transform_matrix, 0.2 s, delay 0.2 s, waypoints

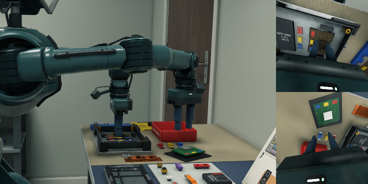R 556 -64 79, 0 0 -100, -89 -45 0, 38. L 361 54 33, 0 1 -100, -1 100 1, 25. Base. Camera 160 -1318 371, 19 97 -14, 98 -19 3
right matrix: 0.448 -0.894 -0.001 0.556 -0.894 -0.448 -0.001 -0.064 0.000 0.001 -1.000 0.079; gripper: 0.038
left matrix: -1.000 -0.006 0.004 0.361 -0.006 1.000 0.012 0.054 -0.004 0.012 -1.000 0.033; gripper: 0.025
base: 0.000 0.000 0.000

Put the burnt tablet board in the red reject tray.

right matrix: -0.405 -0.914 -0.007 0.552 -0.914 0.405 -0.006 -0.099 0.009 0.004 -1.000 0.079
left matrix: -1.000 -0.014 0.005 0.374 -0.014 1.000 0.011 0.058 -0.005 0.011 -1.000 0.064; gripper: 0.014
